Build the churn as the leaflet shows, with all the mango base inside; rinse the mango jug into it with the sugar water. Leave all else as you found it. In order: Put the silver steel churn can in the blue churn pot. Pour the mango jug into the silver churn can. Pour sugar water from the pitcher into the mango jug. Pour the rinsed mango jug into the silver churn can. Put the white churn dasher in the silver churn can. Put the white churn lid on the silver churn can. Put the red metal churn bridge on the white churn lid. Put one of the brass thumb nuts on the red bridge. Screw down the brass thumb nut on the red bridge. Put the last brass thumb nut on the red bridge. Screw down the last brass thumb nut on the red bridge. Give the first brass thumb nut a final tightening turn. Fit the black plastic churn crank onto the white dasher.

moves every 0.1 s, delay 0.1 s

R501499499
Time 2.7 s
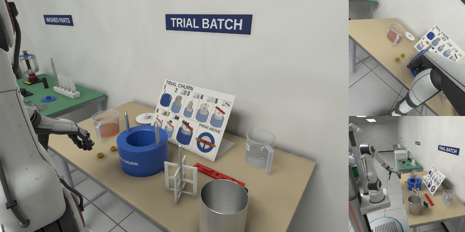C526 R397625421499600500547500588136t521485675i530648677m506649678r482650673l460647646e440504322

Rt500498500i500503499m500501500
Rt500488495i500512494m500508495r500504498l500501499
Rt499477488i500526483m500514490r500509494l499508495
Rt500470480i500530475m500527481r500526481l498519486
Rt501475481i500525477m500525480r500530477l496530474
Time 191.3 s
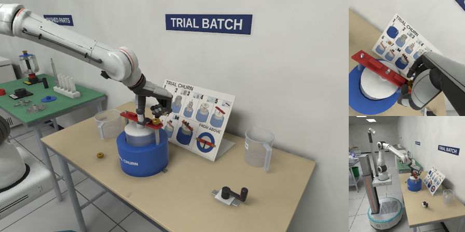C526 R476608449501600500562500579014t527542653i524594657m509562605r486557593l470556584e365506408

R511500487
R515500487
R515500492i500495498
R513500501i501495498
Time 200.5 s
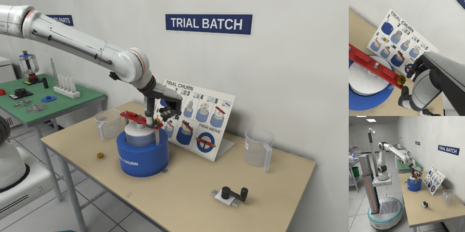C526 R486608447500600500562500579017t524539655i524593656m509562605r486557593l470556584e373508408

R490500513
R484500514t504504499
R481500513t507506499
R482501507t509509498
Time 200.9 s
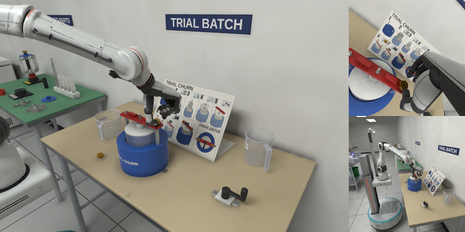C526 R482607451500600500561500579024t519532656i524594656m509562605r486557593l470556584e369507409

R486501498t506510498
R490500490t503507498
R494499486t499500500
R502499485t498497501
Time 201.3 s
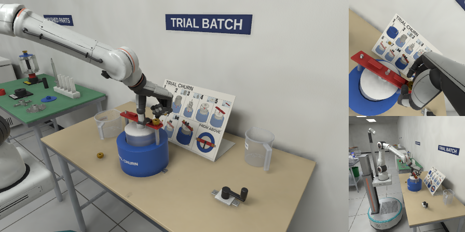C526 R476608450501600500562500579013t527543654i524594656m509562605r486557593l470556584e364506408

R507499487t497496501
R507500490
Ri500495499
hold
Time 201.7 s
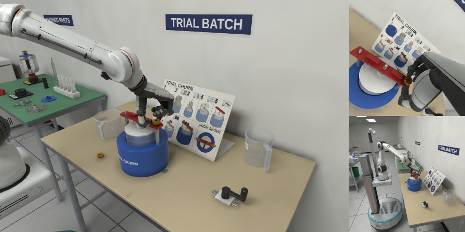C526 R479607446500600500561500579020t524539655i524599658m509562605r486557593l470556584e366506408

Ri501492498
Ri501491498
R500500496i501490497
R506500493i501490497
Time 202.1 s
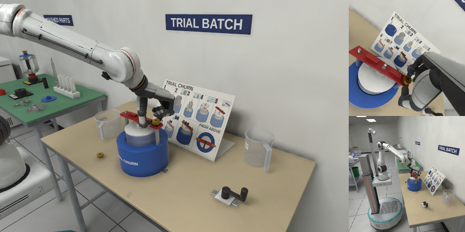C526 R479607446500600500562500579020t524539655i524599658m509562605r486557593l470556584e367506408

R512501492i501489497
R513500497i501490497
R511500504
R508499511i500500499
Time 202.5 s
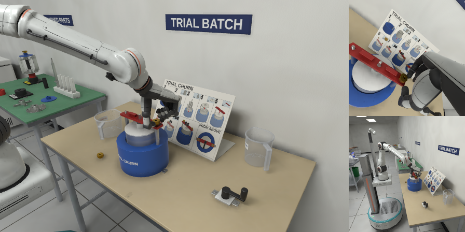C526 R484607444500600500562500579015t524539655i525589655m509562605r486557593l470556584e372507408

R504499514i499504501
R497498514i499505502
R490499513i499504502
R484500514t504505499
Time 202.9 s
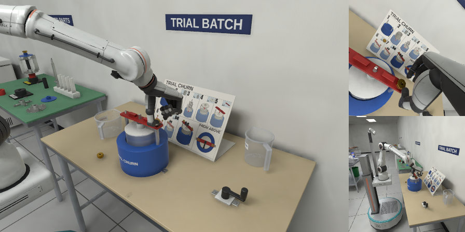C526 R485607449500600499562500579021t519535656i524592656m509562605r486557593l470556584e372507409

R482501513t507506498i500501500
R483501506t508509498
R487501497t506510498
R490500490t502506499
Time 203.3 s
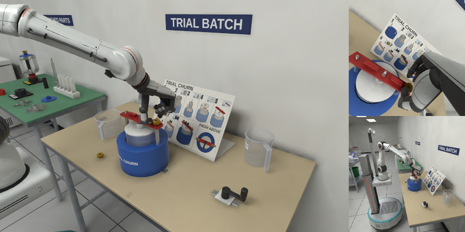C526 R478607452500600500562500579017t526540655i524594656m509562605r486557593l470556584e366506409

R494499486t499499500
R502499485t497497500
R509500486
R514500487
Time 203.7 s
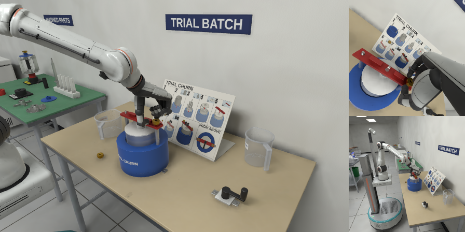C526 R477607447501600500562499579018t525540654i524597657m509562605r486557593l470556584e366506408

R516500489
R514500497i500495499
R512500505i500496499
R508499511i500499500
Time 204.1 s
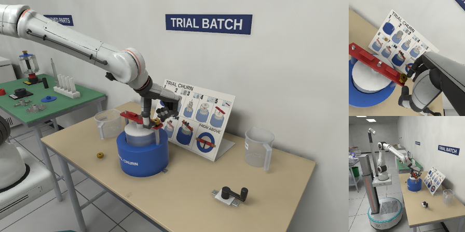C526 R484607444500600500562500579017t524539654i524594657m509562605r486557593l470556584e372507408

R504500514
R496499514i500501500
R489499514t501502500
R484500514t504504500
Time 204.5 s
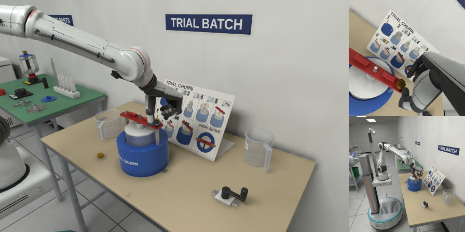C526 R485607449500600499562500579021t519535655i524594657m509562605r486557593l470556584e372507409

R482500512t507507499
R483502506t509509499
R486502498t507511498
R490500490t503506499
